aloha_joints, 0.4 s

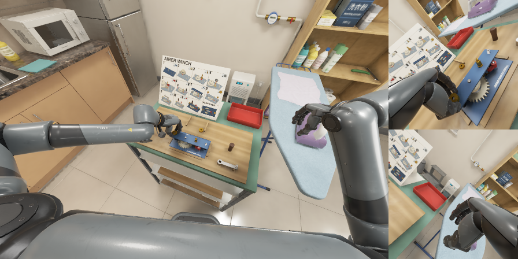R joints -1 41 14 138 36 -100 30, 461 -366 233, 0 1 -100, 99 -17 0, 38, tips 17 19 124, 26 74 125, 6 74 125, -13 40 67. L joints 51 75 -79 125 41 -37 43, 511 137 75, 0 1 -100, -78 63 0, 19, tips 17 -29 123, 25 -64 124, 6 -65 124, -13 -41 63. Torso joints 726. Camera 125 6 613, 61 5 -79, 8 -100 0
[0.894, 1.311, -1.374, 2.186, 0.723, -0.650, 0.755, 0.20, 0.017, -0.029, 0.123, 0.025, -0.064, 0.124, 0.006, -0.065, 0.124, -0.013, -0.041, 0.063, -0.016, 0.724, 0.241, 2.416, 0.635, -1.738, 0.517, 0.40, 0.017, 0.019, 0.124, 0.026, 0.074, 0.125, 0.006, 0.074, 0.125, -0.013, 0.040, 0.067, 0.726]

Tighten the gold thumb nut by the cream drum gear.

[1.153, 1.301, -1.507, 2.059, 1.563, -0.540, -0.283, 0.04, 0.018, -0.042, 0.119, 0.024, -0.057, 0.122, 0.006, -0.059, 0.122, -0.013, -0.041, 0.059, -0.013, 0.725, 0.238, 2.414, 0.634, -1.739, 0.518, 0.40, 0.017, 0.019, 0.124, 0.026, 0.074, 0.125, 0.006, 0.074, 0.125, -0.013, 0.041, 0.067, 0.726]
